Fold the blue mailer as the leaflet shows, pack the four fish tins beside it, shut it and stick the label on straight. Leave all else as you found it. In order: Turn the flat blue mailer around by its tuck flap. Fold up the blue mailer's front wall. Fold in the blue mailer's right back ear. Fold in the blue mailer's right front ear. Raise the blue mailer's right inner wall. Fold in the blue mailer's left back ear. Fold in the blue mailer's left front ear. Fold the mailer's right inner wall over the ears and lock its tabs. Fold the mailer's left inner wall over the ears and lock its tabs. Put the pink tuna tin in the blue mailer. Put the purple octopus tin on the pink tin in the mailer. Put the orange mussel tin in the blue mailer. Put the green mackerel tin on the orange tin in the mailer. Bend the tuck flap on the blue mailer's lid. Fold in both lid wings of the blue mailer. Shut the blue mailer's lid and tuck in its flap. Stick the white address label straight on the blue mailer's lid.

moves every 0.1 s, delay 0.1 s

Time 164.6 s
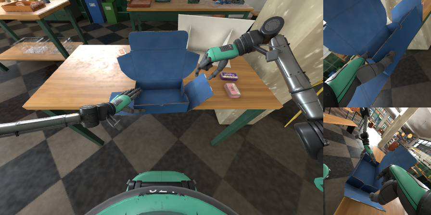C555 R546575346470595505405470502028t515517625i515577625m506543574r490540566l478539559e602567272 L460618330515595528455532416077t599439577i523351590m505342597r478356598l460379588e377545254 E500546

R540519506503495525500
R534532505502496524500
R527544503501497522500 Lt491485496
R507550501499497519500
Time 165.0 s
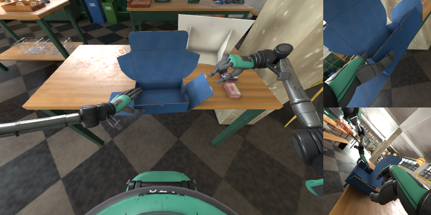C555 R562584347436576506423436493028t515517625i515577625m506543574r490540566l478539559e599573270 L460618330515595528455532416078t599439577i523351590m505342596r478356598l460379588e377546254 E500546

R486547500499498517500
R479532500499498512500 Li501502502
R488515500 Lt490487500
Lt490488501
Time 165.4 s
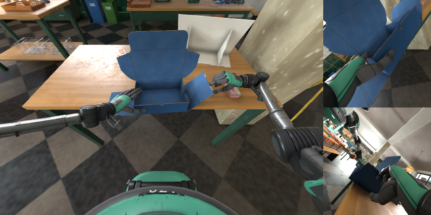C555 R558598347421561503439421492028t515517625i515577625m506543574r490540566l478539559e592577273 L460618330514595529455532417077t599438575i522351589m505342596r478356598l460379588e377545254 E500546

hold
hold
R489493503
R479486505500499500500
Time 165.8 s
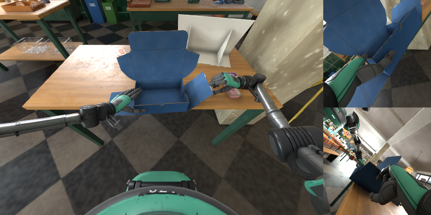C555 R558599347421561503439422492028t515517625i515577625m506543574r490540566l478539559e592577273 L460618330515595528455532416077t599439576i522351590m505342597r477356598l460379588e377546254 E500546

R472483505500498500500
R471484503e498504498
R470486501
R469488500
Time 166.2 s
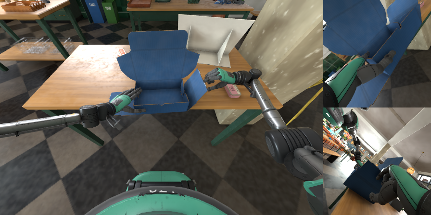C555 R547592348421562501438422490028t515517625i515576625m506543574r490540566l478539559e590579272 L460618330515595528455532416077t599439576i522351590m505342597r477356598l460379588e377545254 E500546

R468492499500500500500
R468496499500500498500
R470501499500501492500
R474504499500501485500i500502501
